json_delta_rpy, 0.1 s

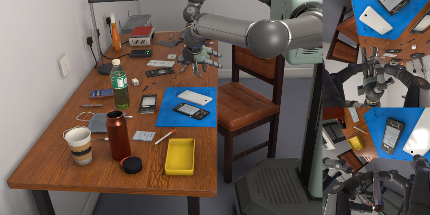R 471 -11 193, 1 70 -71, -33 -67 -67, 5, tips 0 -13 129, 23 81 144, 0 10 131, -23 81 144. L 470 43 217, 1 -71 -71, 100 0 1, 26, tips 0 23 129, 23 -102 129, 0 -21 131, -23 -102 129. Base. Camera 505 1360 770, 8 -87 -49, -100 -4 -8

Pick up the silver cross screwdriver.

{"right": {"position": {"x": 0.8, "y": -5.2, "z": -2.3}, "rotation": {"roll": -1.5, "pitch": 0.0, "yaw": -2.7}, "grip": 0.00}, "left": {"position": {"x": -0.1, "y": 8.6, "z": -0.2}, "rotation": {"roll": 1.7, "pitch": -0.3, "yaw": 0.0}}}
